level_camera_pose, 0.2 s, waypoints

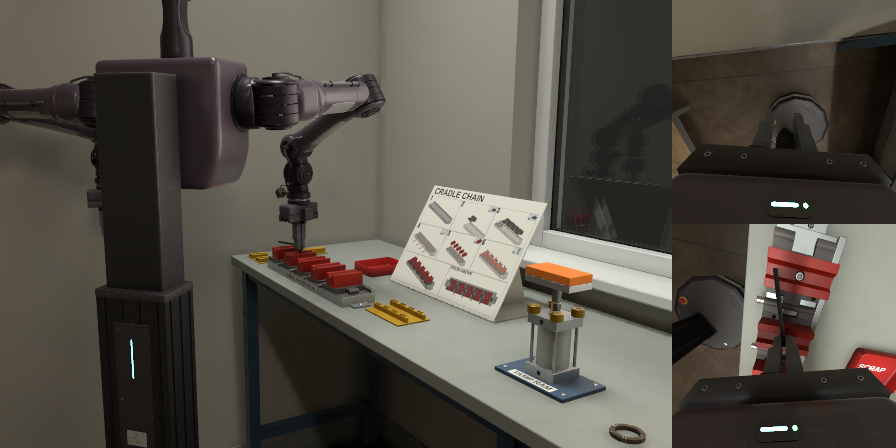R -106 376 1793, 0 100 0, 69 -1 72, 4. L -635 330 1753, 0 100 0, 95 0 31, 26. Base. Camera 471, 0 17 98, 100 0 0
R473594698500600500569499572004 L341582688500600500595500531026 B500500500

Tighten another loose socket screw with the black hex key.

R474594698501600500595499533000 L341583688
